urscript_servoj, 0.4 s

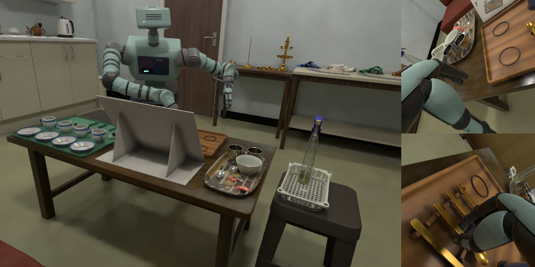R joints 96 18 -81 82 61 -55 44, 532 172 27, 5 -2 -100, 40 92 0, 6, tips 13 30 105, 18 49 105, 4 48 106. L joints -9 63 41 135 85 -83 48, 450 420 165, 0 0 -100, -100 0 0, 81, tips 13 11 103, 18 -89 104, 3 -89 105. Torso joints 17. Base. Camera 1774 108 497, -92 12 -36, 11 99 6
servoj([1.6775, 0.3089, -1.4210, 1.4399, 1.0724, -0.9576, 0.7763]) # right
rq_move(237) # right
set_thumb([0.013, 0.030, 0.105]) # right
set_index([0.018, 0.049, 0.105]) # right
set_middle([0.004, 0.048, 0.106]) # right
servoj([-0.1536, 1.0972, 0.7128, 2.3533, 1.4816, -1.4497, 0.8397]) # left
rq_move(0) # left
set_thumb([0.013, 0.011, 0.103]) # left
set_index([0.018, -0.089, 0.104]) # left
set_middle([0.003, -0.089, 0.105]) # left
set_torso([0.017])
set_base([0.000, 0.000, 0.0000])

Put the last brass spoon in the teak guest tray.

servoj([1.6772, 0.3103, -1.4207, 1.4408, 1.0727, -0.9569, 0.7756]) # right
rq_move(243) # right
set_thumb([0.014, 0.030, 0.105]) # right
set_index([0.018, 0.048, 0.105]) # right
set_middle([0.004, 0.046, 0.105]) # right
set_thumb([0.013, 0.010, 0.103]) # left
set_middle([0.003, -0.090, 0.105]) # left
set_base([0.000, 0.000, -0.0004])
